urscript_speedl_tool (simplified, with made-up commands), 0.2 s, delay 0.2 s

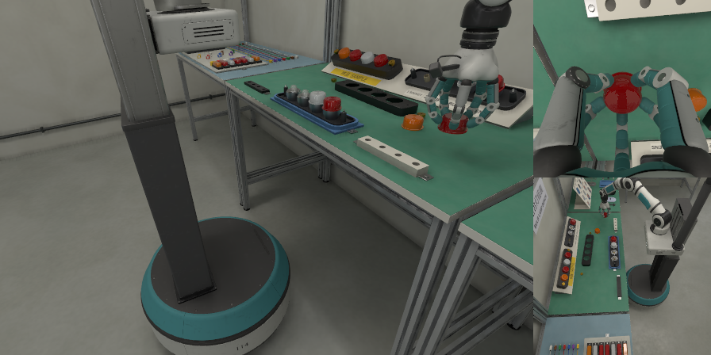R 410 267 636, 0 100 0, 52 0 85, 49, tips 0 -31 146, 31 -10 146, 19 27 146, -19 26 146, -30 -10 146. Base. Camera 1167, -3 53 85, 100 6 0

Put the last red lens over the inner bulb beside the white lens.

speedl(in_tool([0.226, 0.104, -0.010, 0.00, 0.01, -0.15]), a=5)
rq_move(200)
set_thumb([0.000, 0.000, 0.000])
set_index([0.000, 0.000, 0.000])
set_middle([0.000, 0.000, 0.000])
set_ring([0.000, 0.000, 0.000])
set_little([0.000, 0.000, 0.000])
set_base([0.000, 0.000, 0.00])
